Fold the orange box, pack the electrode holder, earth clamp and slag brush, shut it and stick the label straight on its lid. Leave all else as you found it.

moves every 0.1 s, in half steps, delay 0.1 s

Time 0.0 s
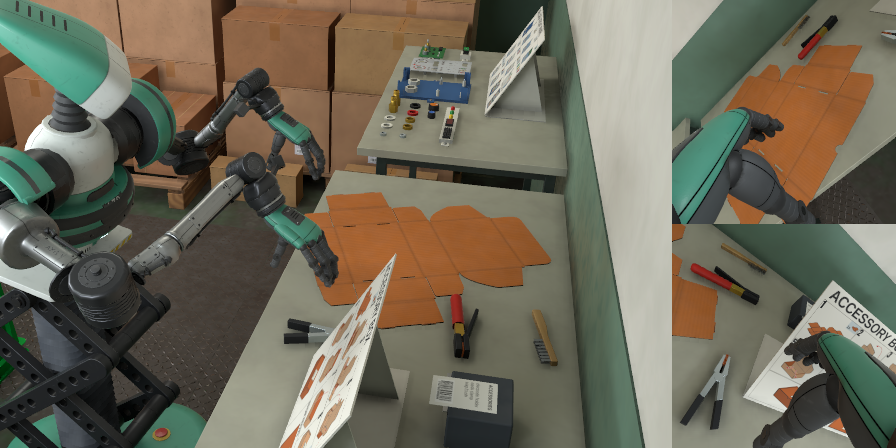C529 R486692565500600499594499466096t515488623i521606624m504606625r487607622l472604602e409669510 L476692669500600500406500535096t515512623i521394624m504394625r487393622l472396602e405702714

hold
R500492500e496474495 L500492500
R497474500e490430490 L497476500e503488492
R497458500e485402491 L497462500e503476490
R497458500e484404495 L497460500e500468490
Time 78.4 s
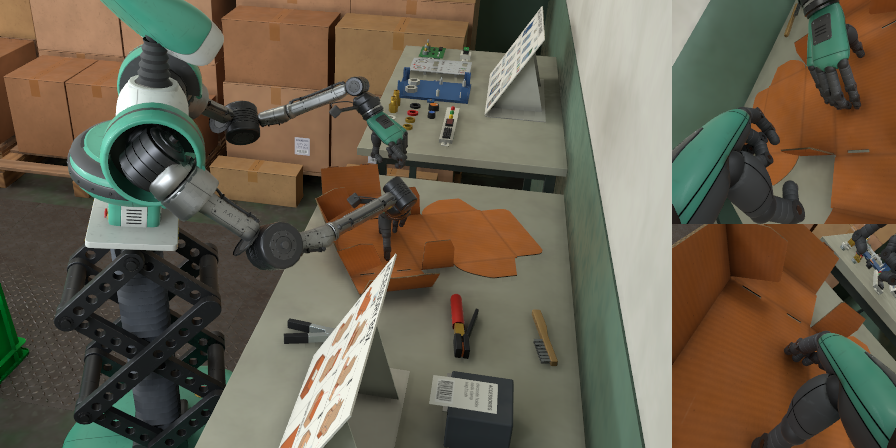C529 R533738667502600505497495600096t516486621i521606624m504605625r488607622l472603603e471697591 L536709715514599506433505574030t516484607i516422607m506457574r490460566l479461560e439692740

Rt489508501
hold
Rm503499502
Rm503500502
hold
Rt489508500m503500502
Rt488508500m503501502
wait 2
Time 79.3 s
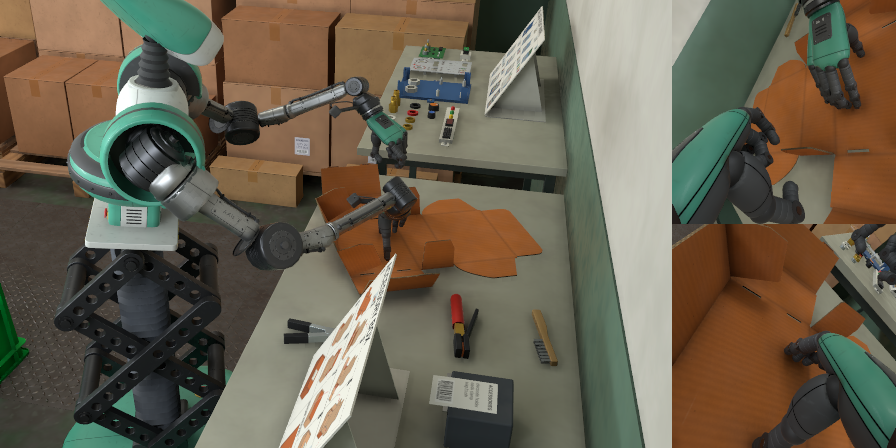C529 R533738666502600505498495600096t516487622i521606624m504605626r488607622l472603603e471697591 L536709715515599506433506574030t516484607i516422607m506457574r490460566l479461560e438692740

Rm503501502
hold
Rt488507500
Rm503502501
hold
Rt487507500
hold
Rm503503501
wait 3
Rm503504501
hold
hold
Rt487507500
hold
Rm503505501
Rt487508500 L509506502
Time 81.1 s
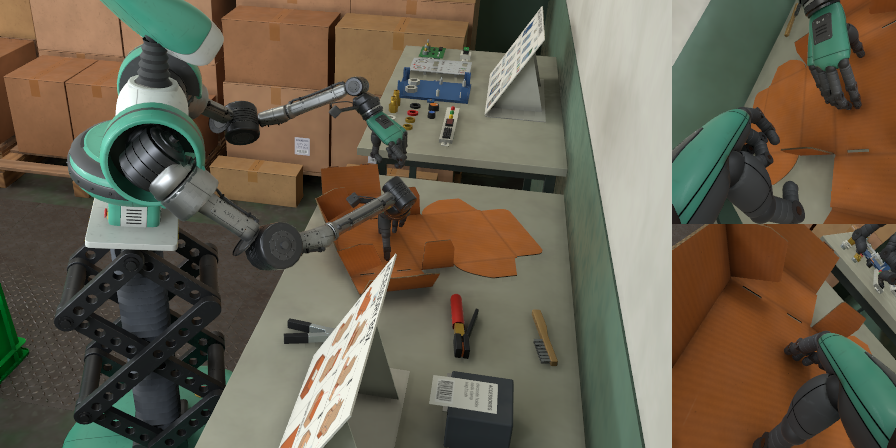C529 R533738667502600504498496600096t515486622i521606624m505608625r488607622l472603603e471697591 L536709715515599506433506574030t516484607i516422607m506457574r490460566l479461560e438692741

Rm502502501
hold
Rm501499502
Rm500497502
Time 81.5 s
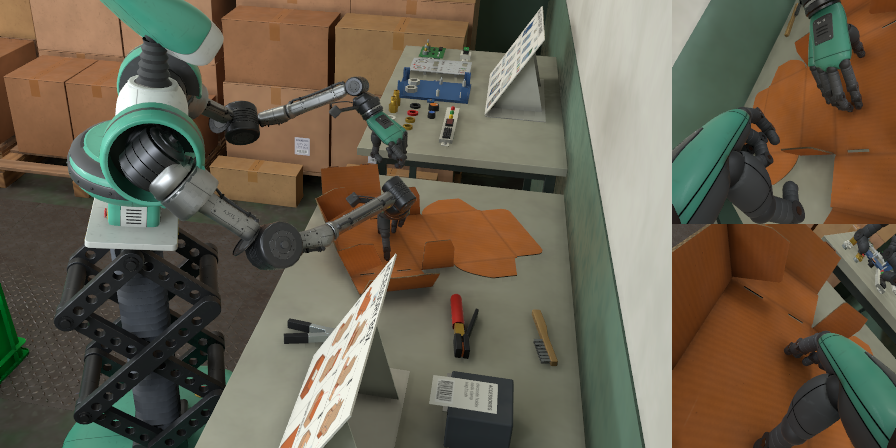C529 R533738667502600504497496600096t514486622i521606624m506612625r488607622l472603603e471697591 L536709715515599506433506574030t516484607i516422607m506457574r490460566l479461560e439692740

Rm500495502
Rm499494502 Lt500502503i499498505m500500503
Rt489508500m499493502 Lt501508511i500490514m499499518r500503509l501501503
Rm499492503 Lt500517516i502480517m498479540r498490538l501501522
Lt500524513i504478511m498446546r496459554l497480545
Rm499491503 Lt499520506i505488504m499446532r497440545l491447543
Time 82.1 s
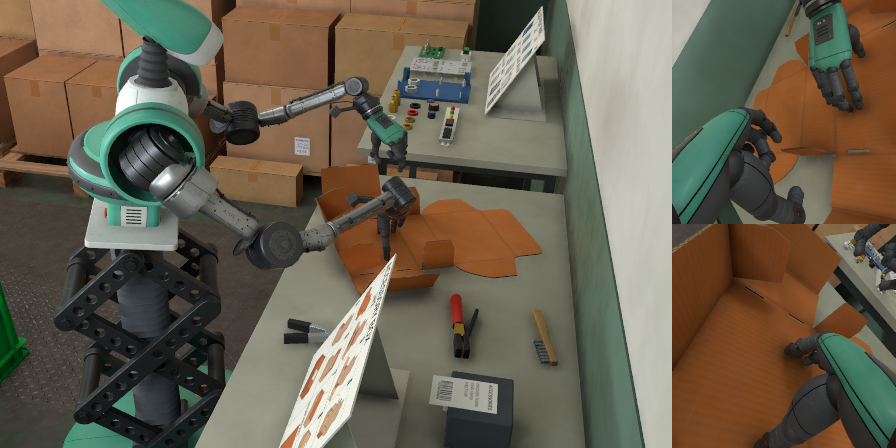C529 R532738667502600504497496600096t514486622i521606624m505611624r488607622l472603603e471697591 L536709715515599506433506574054t517496621i516405624m505449604r490460591l480464573e439692740

Rm499490503 Lt499510501i504496501m500461511r499447519l491440523
Rt490508501m499489503 Lt499504499i502497499m500481500r501474502l496456500
Rm499488503 Lm500490499r501485498l500480493
Rt490509501m499487503 Ll501491495
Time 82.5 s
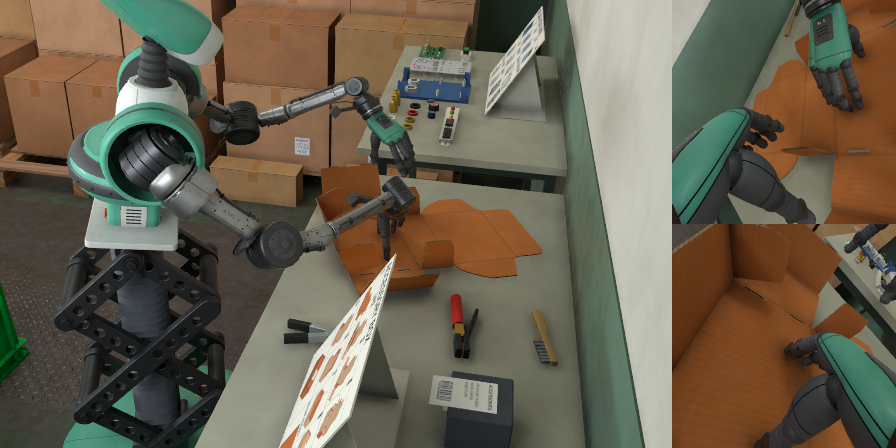C529 R532738667502600504497496600096t514485621i521606624m504610624r488607622l472603603e471697591 L536709715515599506433506574096t516511623i521397625m504398625r487402623l471402606e439692740

R503546490m499487504 Lt499497501i500499500m500502500r500498499l501502501
R502516494498504503500m499487504 L523506490502520501500t499492501i500505500m500509500r500509499l500507503
R502478501497514500500m499486504 L541506476504544501500t500489501i500510500m500513500r500510499l500511505
R496470512497538500500m500485503e491510473 L554504466507558500500t500488500i500511499m500512500r500511500l500509503
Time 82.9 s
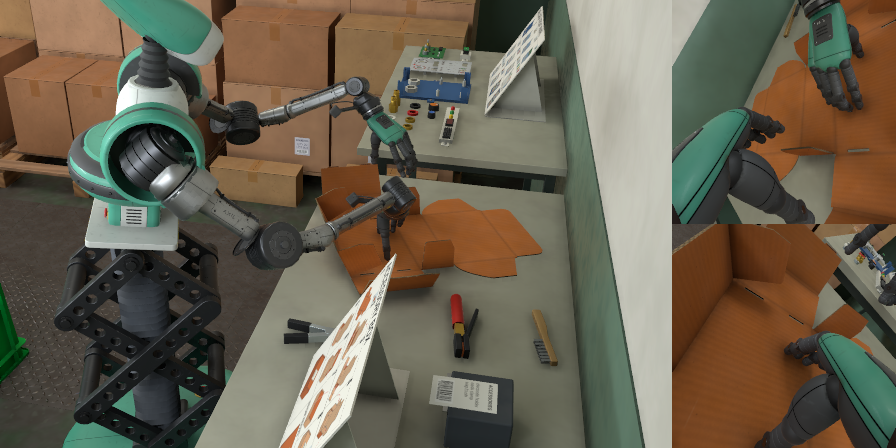C529 R532738667501600504499496600096t506490622i521606624m504608626r488607622l472603603e470698590 L538710714515599505440505580091t515507624i521401626m504400625r488401622l472404607e444690738

R483482519499564502500t505498501m500496500e480518464 L548502464508560499500t500489500i500510499m500512500r500512500l500508502
R470502522499578502500t510495501m501507498 L533514470507550498500t500488500i500511500m500512500r500512500l500511501
R469506524500582500500m500510498 L520530480504534498500t500486500i500513500m500512500r500512500l500512500
R472508526500584500500t506497500m500508498e467530507 L512542491503518500500t500488500i500513500m500512500r500512500l500511500
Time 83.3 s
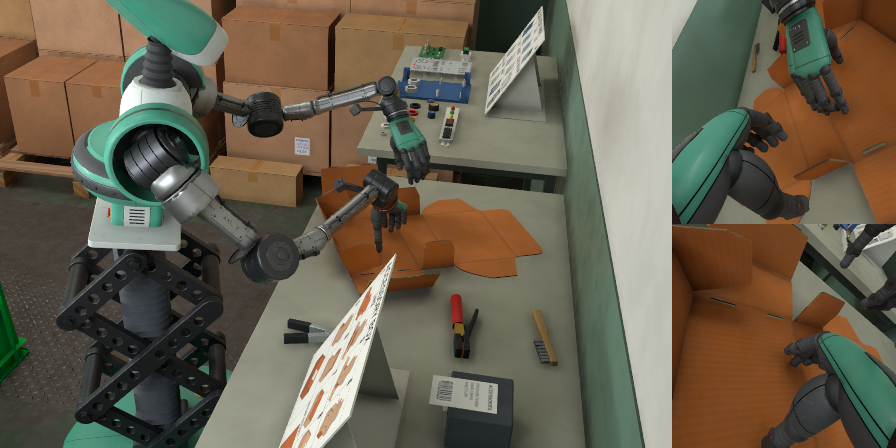C529 R529735671502600502543497590096t511489623i521606624m504601627r488607622l472603603e464704585 L547712707517599504474501597062t515492624i521416625m504416625r488415621l472417610e456680729

R475510526500584500500e487512507 L507542498t500489500i500512500m500512500r500512500l500510500
R481516518500566500500e497502508 L502540501t500490500i500512500m500512500r500512500l500504500
R487524510500542500500 L499540502500500500500t500491500i500504500m500506500r500505500l500504500
R490532503502520501500 L498536499t500495500i500505500m500505500r500505500l500504500
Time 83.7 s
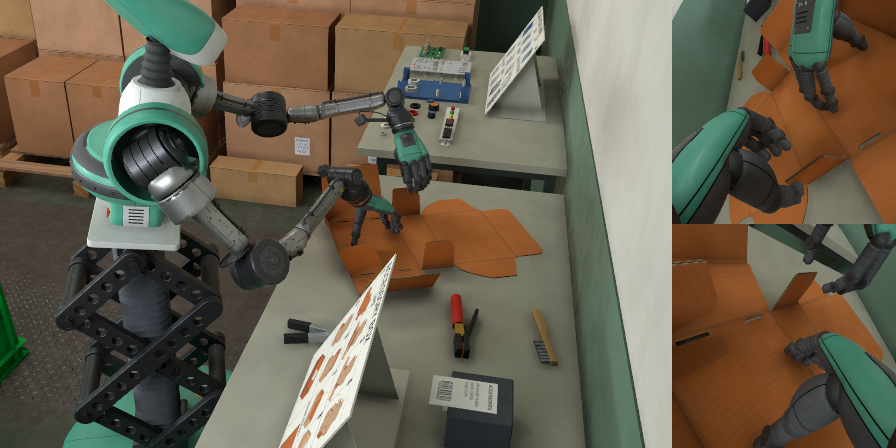C529 R525738675503600502582497558096t515488623i521606624m504606625r488607622l472603603e462706587 L549720706517598504479500598033t515479624i521431625m504430625r488430622l472428609e457681727

R491542498 L500536497t500496500m500503500
R494544495m501499501 L500528500t500499500i500501500m500501500
R494544495496500505500t504501501 L503516502t501488497i500506499m500503499
Rt505502501 Lt500499500i500501500m499500500
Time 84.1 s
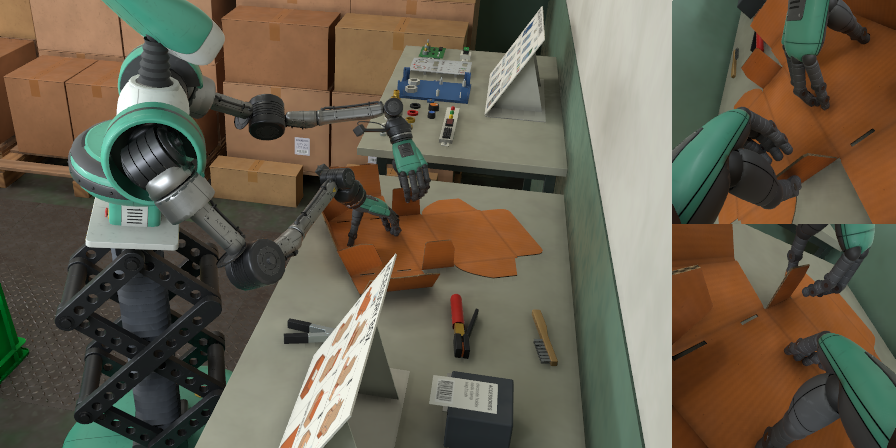C529 R524738676504600503585495553096t512487622i521606624m503607624r488607622l472603603e461706588 L548725706517598503479500598026t515474624i521433625m504433625r488433622l472432610e456682726

Lt501491498i500505499m500503499
Rt506502501m502498502 Lt499504501i500498500m500500501
Rt507502501
Rt507503501 Li500497501
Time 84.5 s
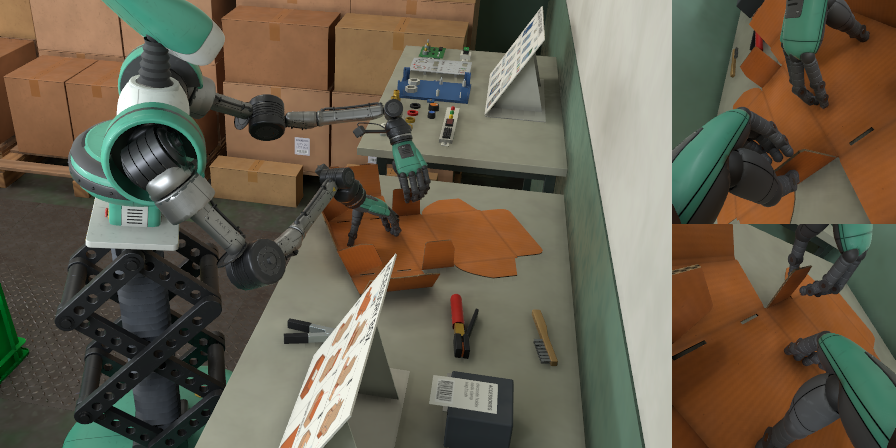C529 R524738676504600502585495553096t512486622i521606624m504607624r488607622l472603603e461706588 L548725706517598504479500598018t515469624i521436625m504435625r488433622l472432610e456682726

Rt508503502 L503500502
Rt508504502m502497503
Rt509504502
L504504501
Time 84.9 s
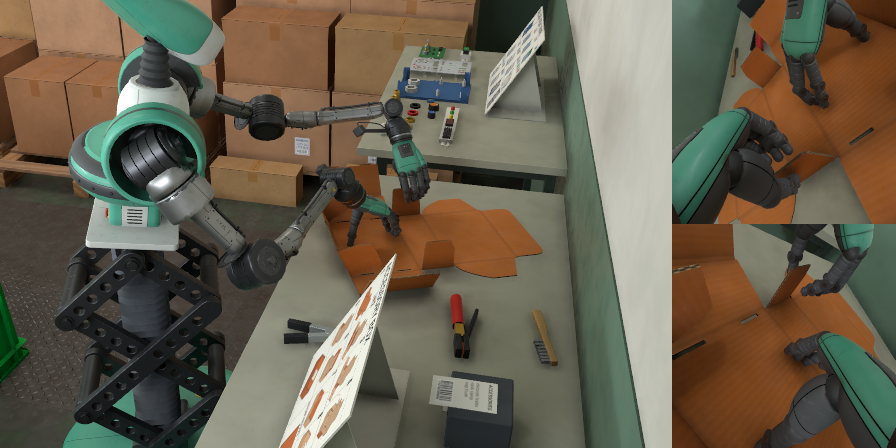C529 R524738675504600502585495553096t513486622i521606624m504607625r488607622l472603603e461706588 L548725706517598504479500598023t515472624i521434626m504434626r488433622l472432610e456682726

Rt509504502
Rm501497502 Lt500496500i500505500m500505500r500504500l500505500
Rt509505502 Lt500495500i500506500m500506500r500505500l500506500
Rt510505502 Li500506500m500506500r500505500l500506500
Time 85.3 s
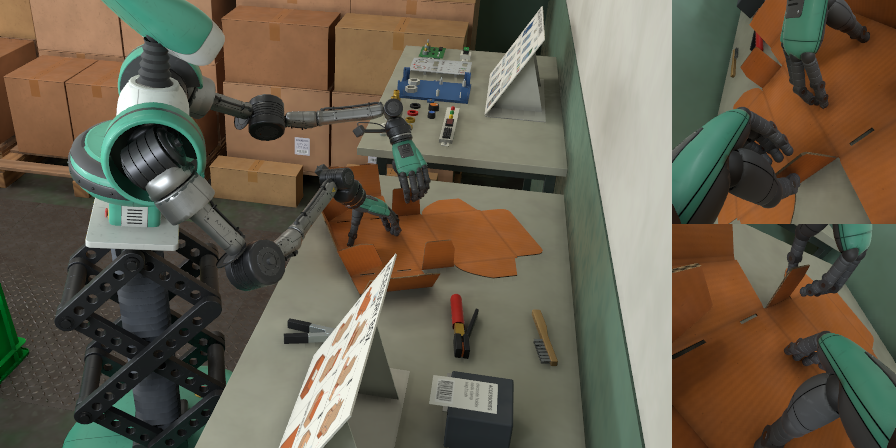C529 R524738675505600503585495553096t514487623i521606624m504607625r488607622l472603603e461706587 L548725706517598504479500598017t515470624i521438626m504438626r488436622l472436610e456682726

Rm501496502 Lt500496500i500506499m500506499r500505500l500506500
Lt500496500i500506500m500506500r500505500l500506500
Rt510505502 Lt500496500i500505500m500506500r500505500l501506500
Lt500496500i500505500m500505500r500505500l501506500
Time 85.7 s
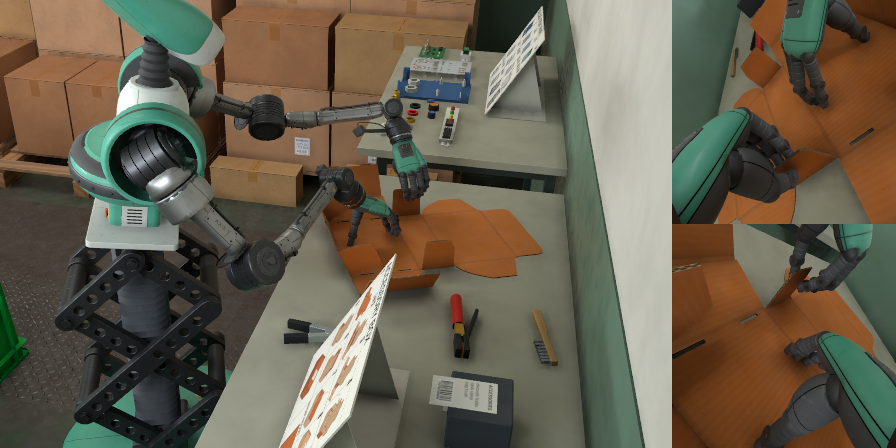C529 R524738675505600503584495553096t514487623i521606624m504607625r488607622l472603603e461706587 L548725706517598504479500598006t515465624i521444626m504445626r488442622l472443610e456682726

Rt511506502 Lt500496500i500505500m500504500r500505500
Lt500495500i500504500r500505500
Rm501495502 Lt501490496i500505497m500503498r500508500l500505499
Lt503475489i499512494m501507496
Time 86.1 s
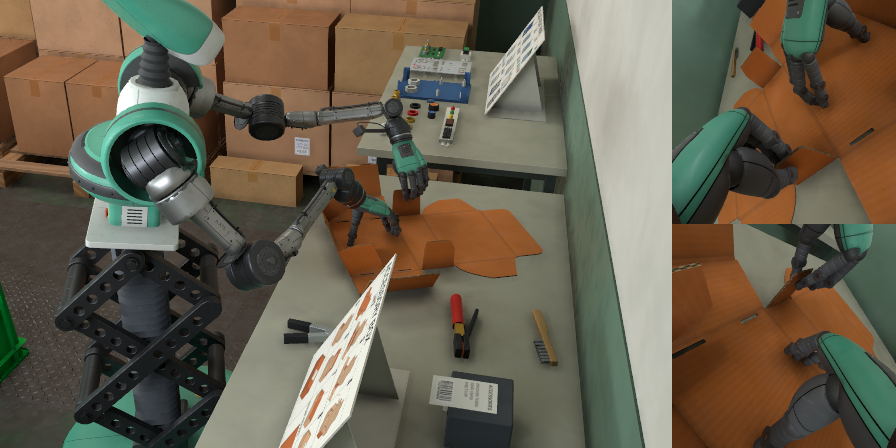C529 R524738675505600502584495553096t514487623i521606624m504607625r488607622l472603603e461706587 L548725706517598504479500598000t515463625i521448626m504448626r488448622l473448610e456682726

Rt511507502 Lt505463479i498519489m501511493r501506497
L497500500r501508496
L481492495500498500500t505464479i498519490m500511494
Rt511508503m500495502 L463488492500498497500t505464480r501507497
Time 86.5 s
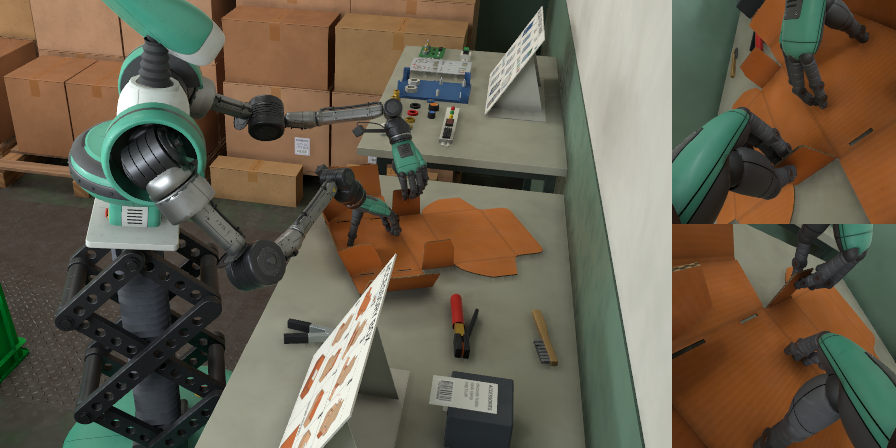C529 R524738675505600503584495554096t515486622i521606624m505607625r488607622l472603603e461706587 L547724706518598504479500598000t515461624i522449625m503449625r487449622l472451609e455684728

Rt511508503 L452490491501500496500r502507497
Rt511509503 L449494491501500496500t507463480i498518491r502508496
L446502488501498496500
Rt512510503 L446512488499498494500
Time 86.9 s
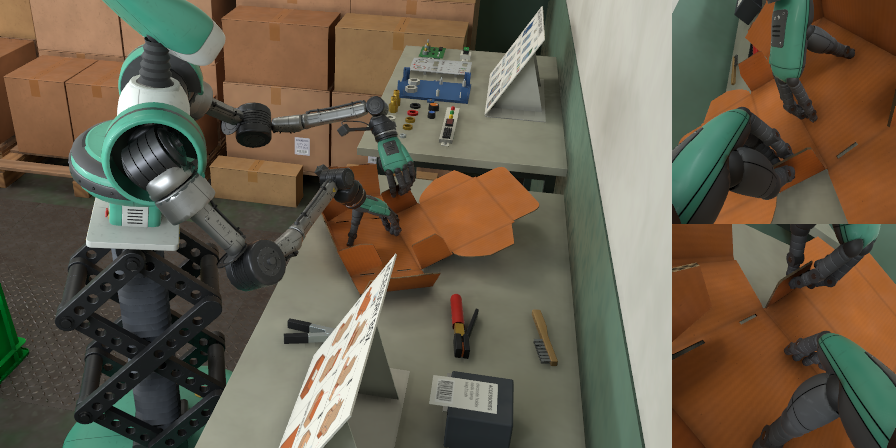C529 R524738676505600503584494554096t515486622i521606624m505606625r488607622l472603603e461706587 L537722704524597506479499598000t512461624i521449625m501449624r487450622l472451609e444692734

L447520490499500494500
L450530492500500497500
Rt511510503m499495502 L455540493500500497500t510463479i498519490r502506497
L462552494500500500500
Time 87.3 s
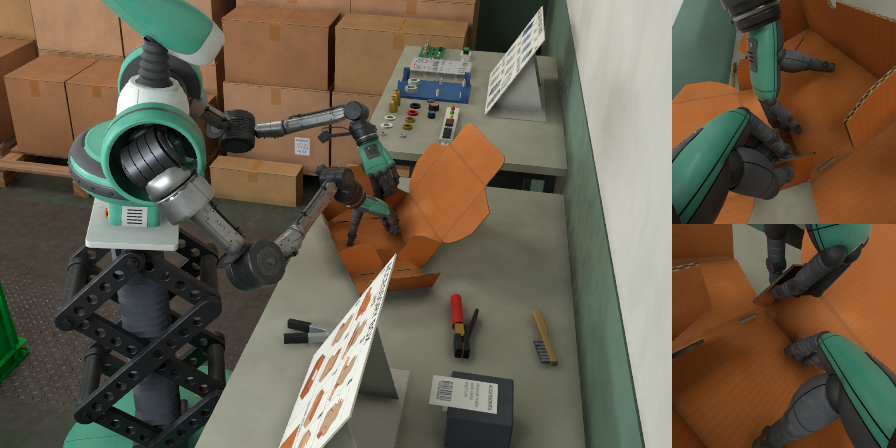C529 R524738675505600503584495554096t515487623i521606624m505607625r488607622l472603603e461706587 L528725701530595506479500598000t511461623i521449625m502450624r487450621l472450609e433698739

Rt511510503 L474562498500498500500
L486560502
Rm499493502 L498546506t508465480i497521489r501505498l500502500
hold
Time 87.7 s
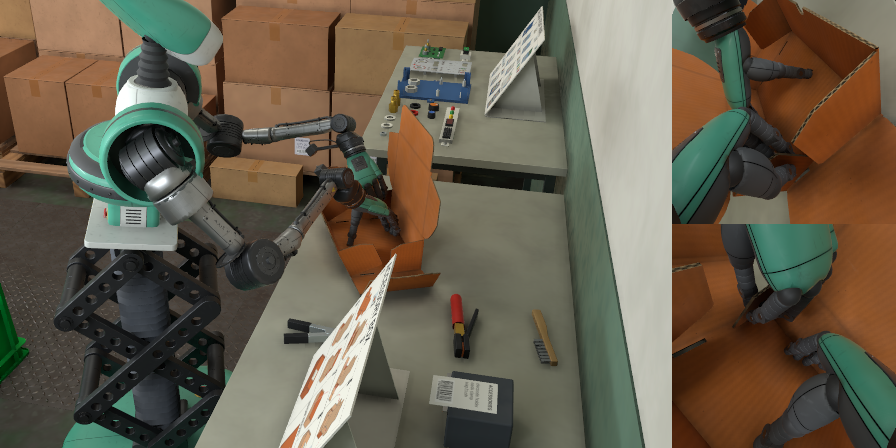C529 R524738675504600502584495554096t514489623i521606624m504609625r488607622l472603603e461706588 L523732700532594506479500598000t515460623i522448625m502449624r488450621l472451609e427702739

Rt512508502m499492501 Lt505465480i497521489r501504498l501501500
Rm499491501
R498536499
R500514500499502502500m499490502
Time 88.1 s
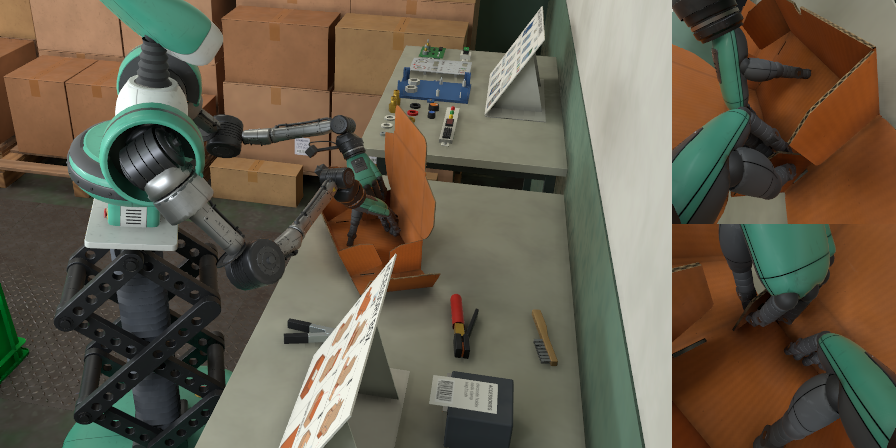C529 R524738675503600502584496554096t515488623i521606624m504609624r488607622l472603603e461706588 L523732699532595506479500598000t515459623i521447625m502449624r488450621l473451609e427702739

R501490498500498500500t512508502
R505468494502488501500
R508454483503470500500t502501500m501500500
R503462467500450500500t492494499m501506499
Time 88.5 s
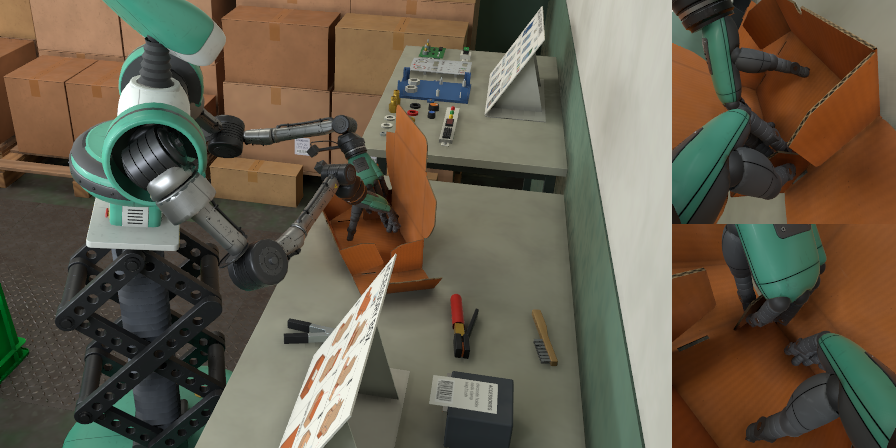C529 R524732674503600502578496562092t526496625i521606624m503599627r488607622l472603603e463705585 L524732700532595506479501598000t515459623i521447625m501449624r488450621l473451609e428701739

R501476456499434502500t490492498m501507499
R502484451499428504500t491494498
R502484451499428504500
R502484448500426503500
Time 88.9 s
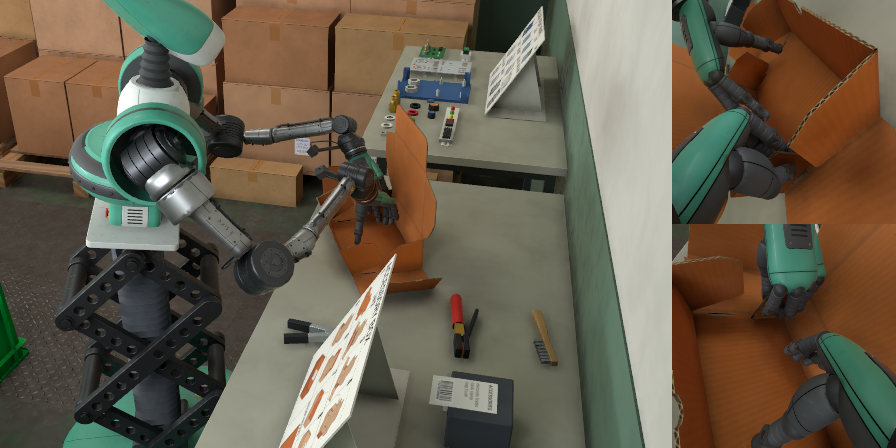C529 R523728664502600502541497591096t516489623i521606624m504606626r488607622l472603603e467699574 L524732700532595506479501598000t515459623i521447625m502449624r488450621l473451609e428701739

R502486446500426503500t499499500
R502486441500426503500
R503488450500438503500
R504494472500464503500
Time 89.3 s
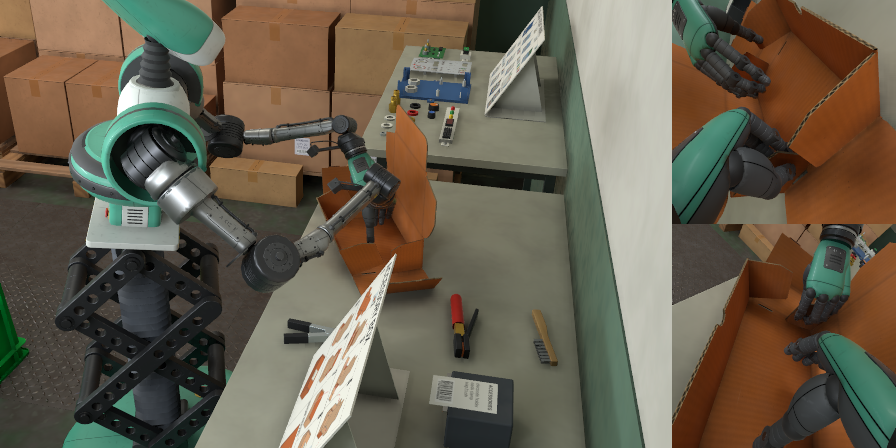C529 R523724653501600502493498600096t515487623i521606624m504606626r488607622l472603603e471693570 L524732700532595506479501598000t515459623i521447625m502449624r488451621l473451609e428701739

R503500492500486503500
hold
hold
Rt518510501i501509496m500514497r498514494l497506496
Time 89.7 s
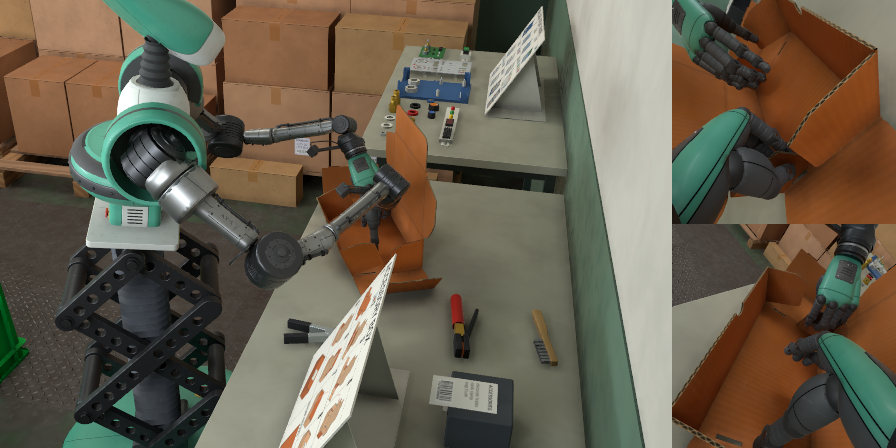C529 R523724652500600503486497599096t515488623i521606624m504606626r488607622l472603603e472692570 L524732700532595506479501598000t515459623i521447625m501449624r488450621l473451609e428701739

Rt520516501i502507497m500517495r497516493l496505497
Rt518530502i502507497m500517494r497516493l495504497
Rt509538499i502507496m500517492r497515491l496504497
Rt505538497i501507496m500516492r498515490l497505497
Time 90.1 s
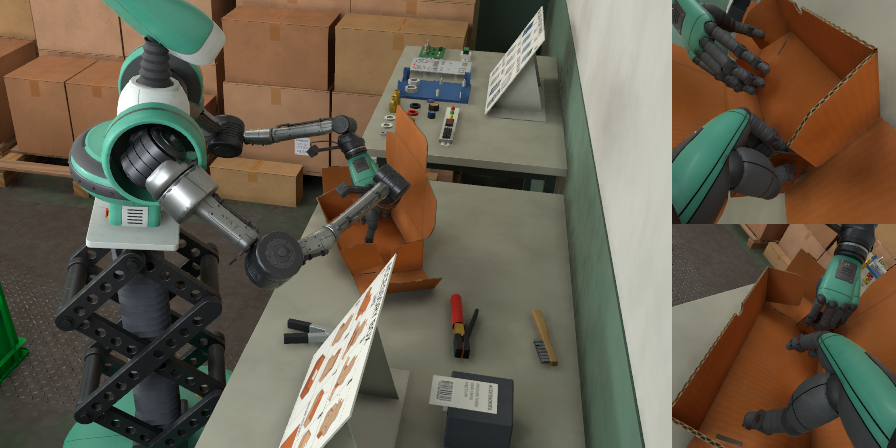C529 R523724652499600502486497599090t536516625i524615620m504626619r484626614l468606602e472692570 L524732700532595506479501598000t515459623i521447625m501449624r488450621l473451609e428701739

Rt504535493i501507496m500515492r498514489
Rt505522493i501510493m500511493r499513488
Rt506512494i501510493m500508494r499509491l499505496
Rt505504497i501509493m500507495l499505496
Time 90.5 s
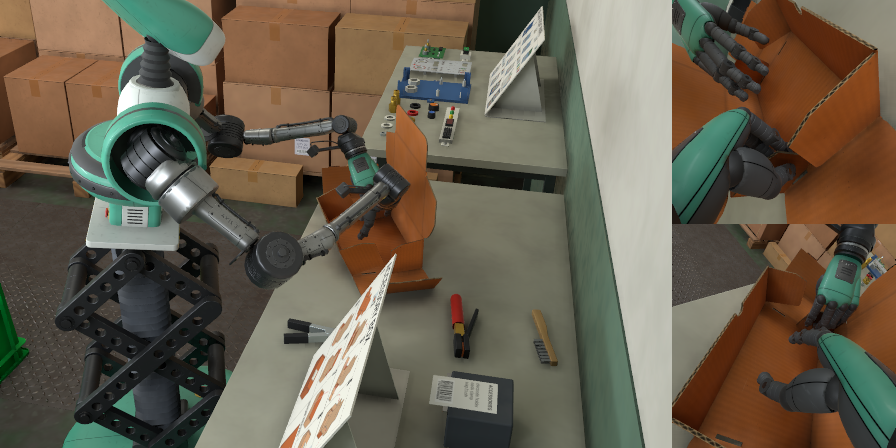C529 R523724652499600502487497599070t542550618i525626613m504643610r482643599l466610598e472692570 L524732700532595506479501598000t515459623i521447625m502449624r488450621l473451609e428701739

Rt509502497i501511491l498505496
Rt521503491i501511491m500504498l498504496
Rt524502489i501510490m500504497l498504496
Rt518500492i501508492m500504497l498505496
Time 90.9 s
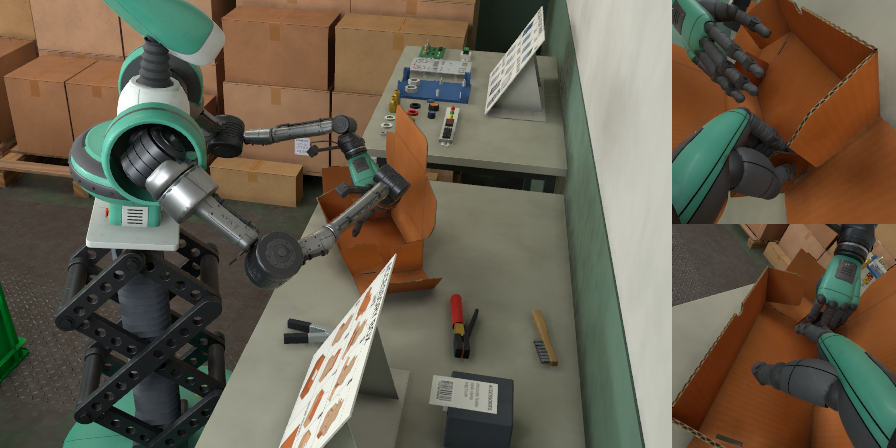C529 R523724652499600502486497599077t562553610i526640602m504649606r482645598l465614595e472692570 L524732700532595506479501598000t515459623i521447625m502449624r488450621l473451609e428701739

Rt507500496i501505494m500504496
R500502503i501505494l499504495
Rt501501499i501503495l498505495
Rt501502499l498505494
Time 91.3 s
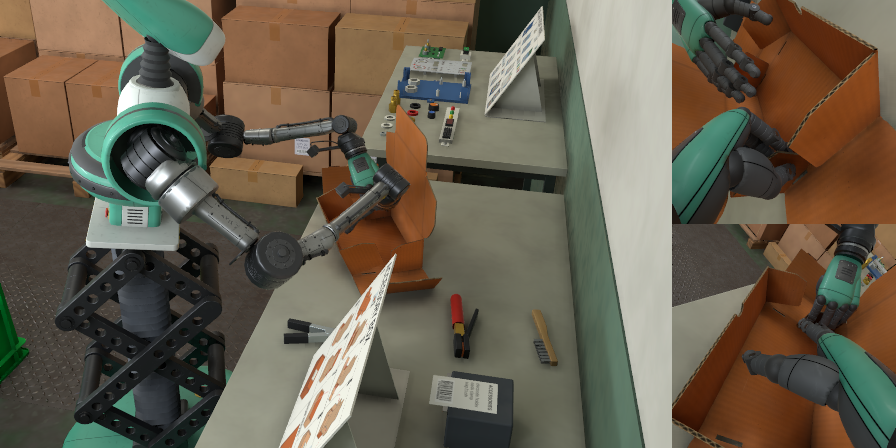C529 R523724652499600503486497599081t569553606i527644597m504653602r482645598l463620589e471693570 L524732700532595506479501598000t515459623i521447625m502449624r488450621l473451609e428701739

Ri500502497
Rt501500499i500503496
Rt502499499
R498482486510496497500t501500499
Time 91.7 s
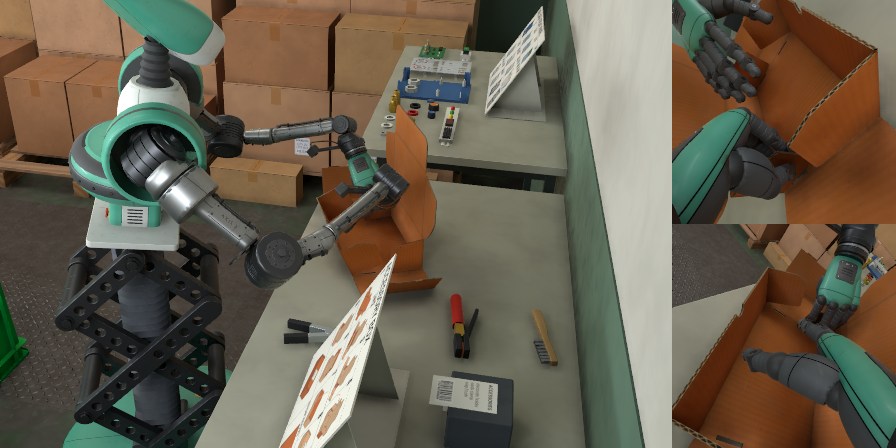C529 R523724652499600502486497599080t571554605i527644596m504653602r482645598l461623585e471693570 L524732700532595506479501598000t515459623i521447625m502449624r488450621l473451609e428701739

R489450459526488495500
R479444429539484495500t500501499
R471468407540486498500i500501498
R470508401536492500500t501501499
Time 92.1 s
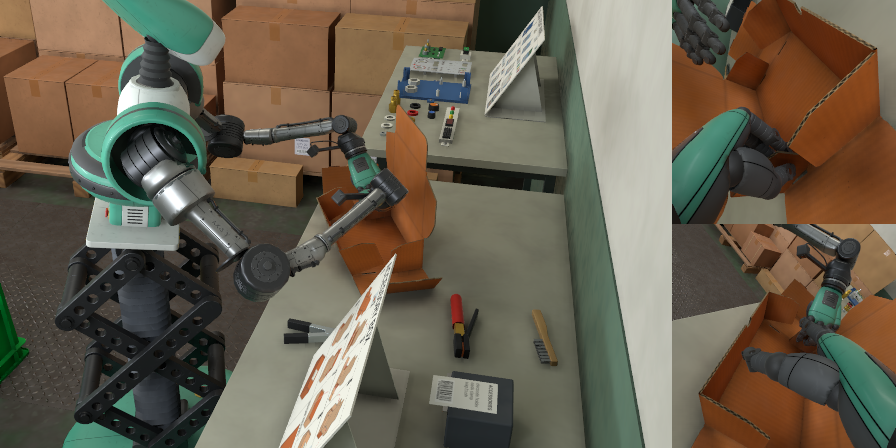C529 R518715639502597525477476594080t571554604i527645596m504653602r482645597l461624584e463695556 L524732700532595506479501598000t515459623i521447625m502449624r488451621l473451609e428701739

R473540411530496500500
R483564437523496500500
R495578471517498498500t502499500i500503496
R505582496511498499500
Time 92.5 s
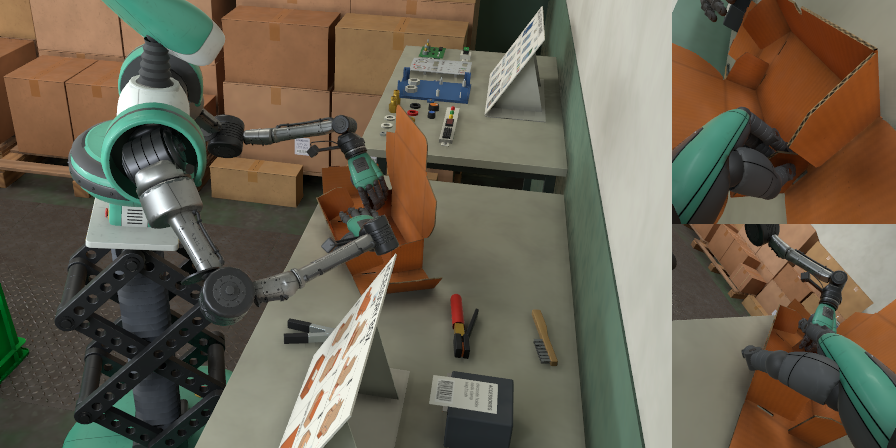C529 R515726626503591542475460588078t573555603i527643597m504653602r482645597l461624584e450699548 L524732700532595506479501598000t515459623i521447625m502449624r488450621l473451609e428701739

R508574506
R516554505t502499499
R528530506
R538512509t501500499
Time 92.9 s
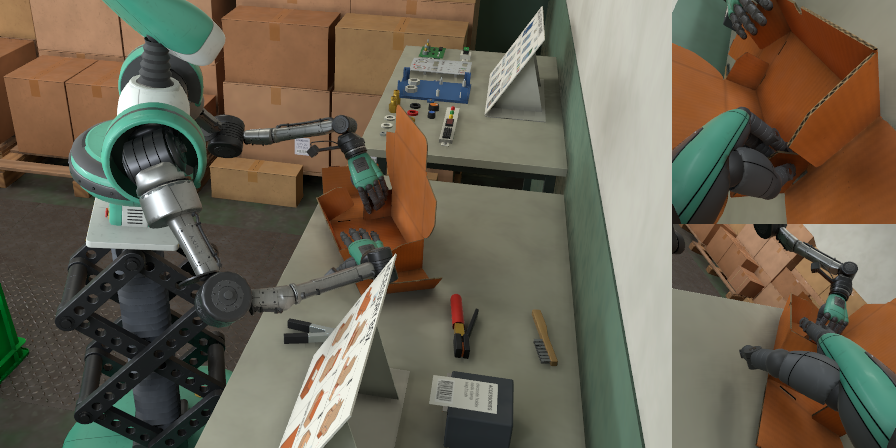C529 R517737627503590544474458587081t575553603i527645595m504653602r482645597l461624584e450702552 L524732700532595506479501598000t515459623i521447625m502449624r488450621l473451609e428701739

R543508510t500501499i501503495
R541510512t500502499i501504494
R543510510i501504494
R541512512t500502499i501504493
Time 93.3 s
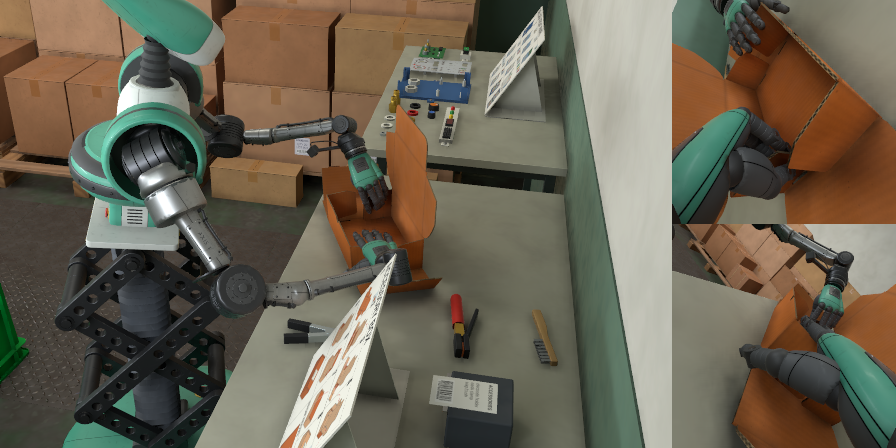C529 R525738629503590544474458587081t575555602i527648592m504653602r482645597l461624584e457701559 L524732700532595506479501598000t515459623i521447625m502449624r488450621l473451609e428701739

R540514511i501504493
R534518511499502502500t501501499i501504493
R528520509498502506500i500503494
R517522508497500510500t501500499i499502497
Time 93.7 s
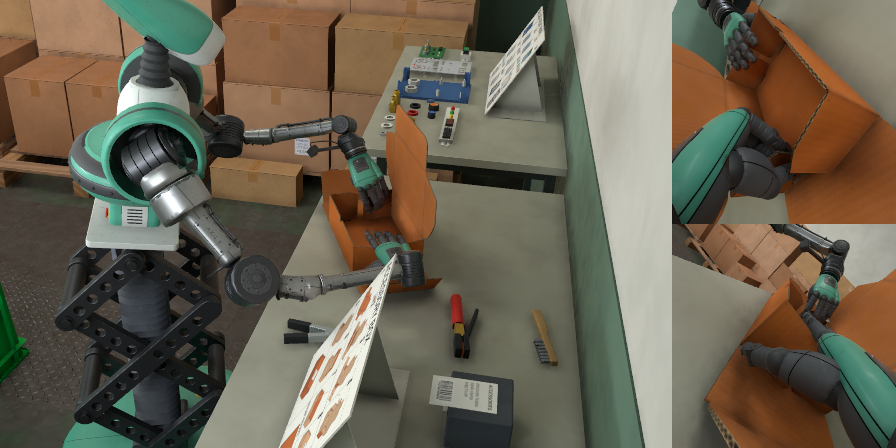C529 R532740631501590544475458587081t576556601i528651586m504653602r482645597l461624584e463700565 L524732700532595506479501598000t515459623i521447625m502449624r488450621l473451609e428701739

R505520506495500516500t501500499i498499502
R498520509492500517500t501500499i498496506l499499501
R496520515493500512500i498492512l497496505
R495520516494500511500t501501499i499489514l496492509
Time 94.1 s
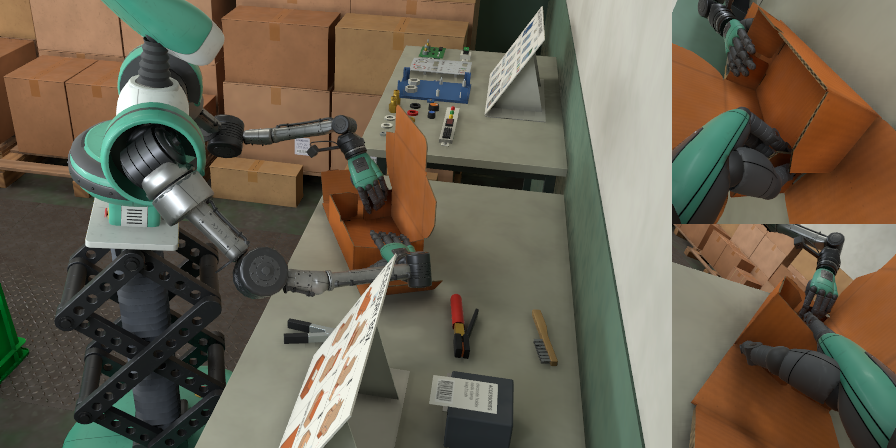C529 R532741633495590543478457587079t577556600i526648591m504653602r482645597l461626581e466698568 L524732700532595506479500598000t515459623i521447625m502449624r488450621l473451609e428701739

R496522512i501488513l495490510
Ri502491509l497489511
Rt501500499i503495504l499489510
Ri503502497l501493507
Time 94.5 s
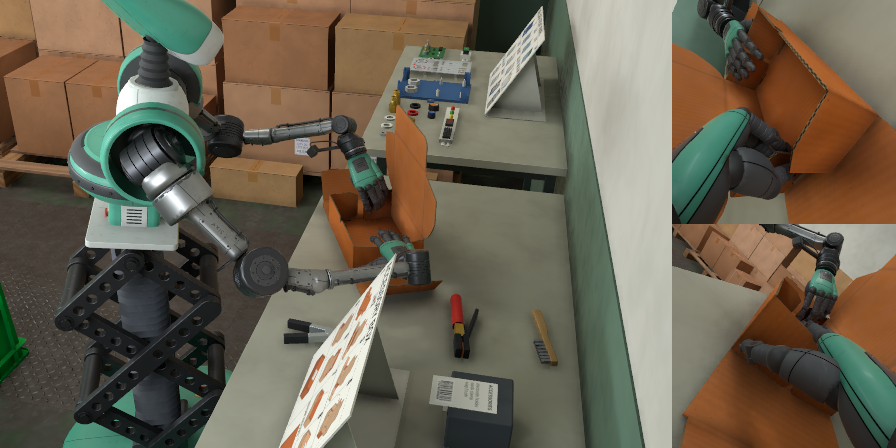C529 R532740634495590544478456587073t578557599i527636604m504653602r482645597l458619589e466699569 L524732700532595506479501598000t515459623i521447625m502449624r488450621l473451609e428701739

R494500495495500506500t501500499i502509490l502498503
R481458485496500505500t501500499i500512487l503501500e483498457
R460436477498500499500i497510488l504505496e464500432
R432442470502500491500t501501499i497503496l503507493e438506417
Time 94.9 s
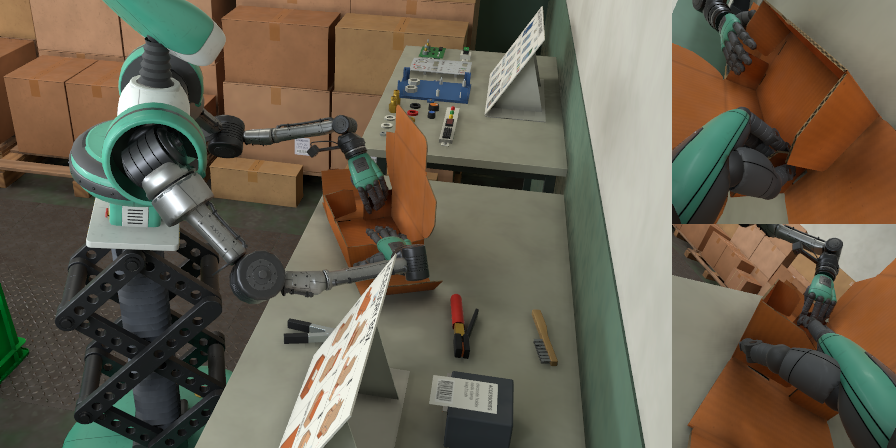C529 R528733631496590543478457588078t579557597i528648591m504653602r482645597l461619590e462699561 L524732700532595506479501598000t515459623i521447625m502449624r488451621l473451609e428702739

R425482473503500487500i498497503l501505495
R441522482501500488500i500495506
R473544492t501500499i500496505l499501499
R502544501
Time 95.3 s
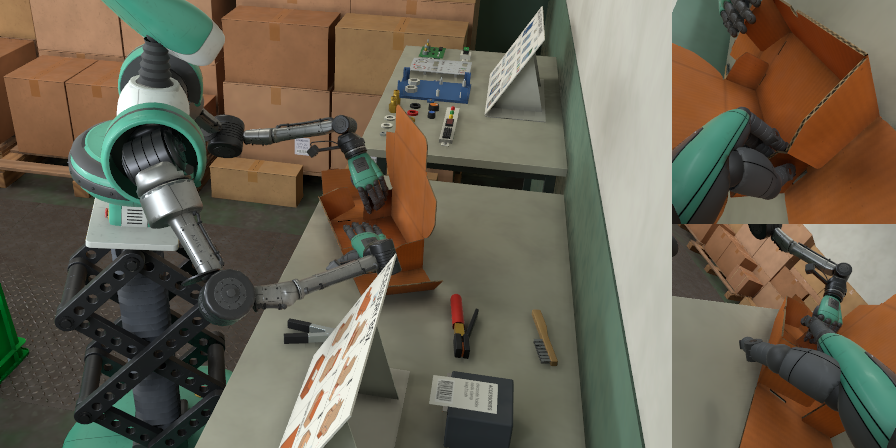C529 R516734627504590543474459587076t580558597i526644595m504653602r482645597l462624584e450701550 L524732700532595506479501598000t515459623i521447625m502449624r488450621l473451609e428701739

R525530507t501500499l499501499
R538516509
R544510511t501501499l499501499
R544510511i501500502m501500501
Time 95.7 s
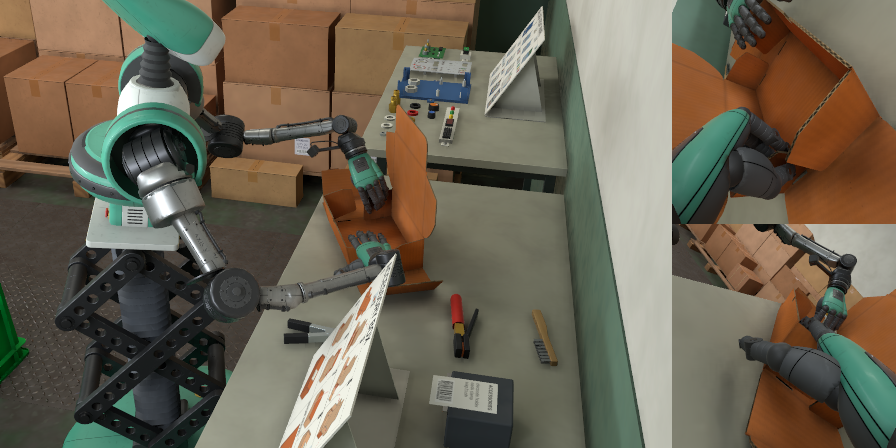C529 R522738628503590544474458587076t581558596i526644596m504653602r482645597l461625583e454702556 L524732700532595506479501598000t515459623i521447625m502449624r488450621l473451609e428701739

R544512511t501501499i501497504m501500500
R543516510t501500499i501495506
R539520512i500495506
R533524510498500503500t501500499i499496505
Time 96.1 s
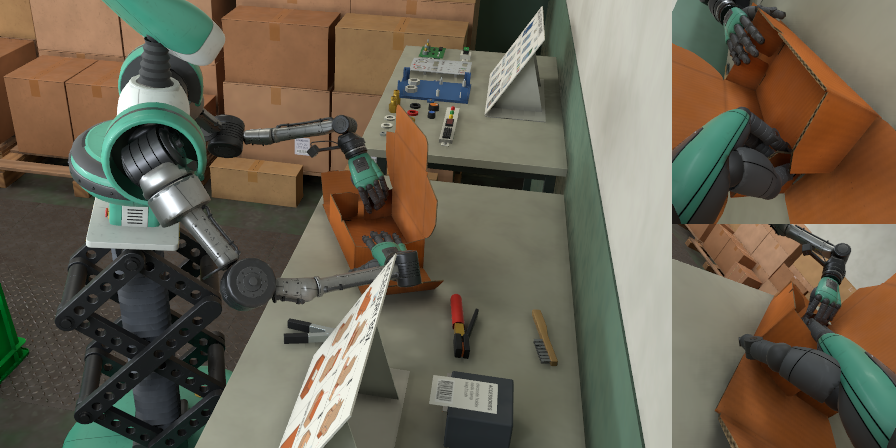C529 R530740631502590544474458587074t582559594i527642599m505653602r482645597l461625583e461700563 L524732700532595506479501598000t515459623i521447625m502449624r488450621l473451609e428701739

R522524507495500509500i499498502
R508522506495500516500i498501499l500501499
R498520509494502518500t500500499i499504495l497500499
R495520516492502517500t499500500i500505494l494499501
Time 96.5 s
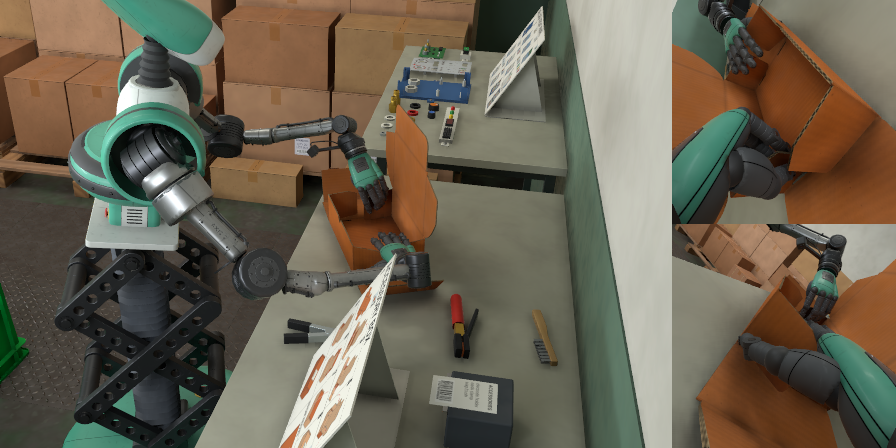C529 R532741632496590544477457587074t583559593i526642599m505653602r482645597l462629578e465698567 L524732700532595506479500598000t515459623i521447625m502449624r488450621l473451609e428701739

R495522516493500512500t498499502i501502497l491497503
R497522510t496499503l491496504
Rt495499504i501499501l494494507
Rt494500504i501498502l500493509
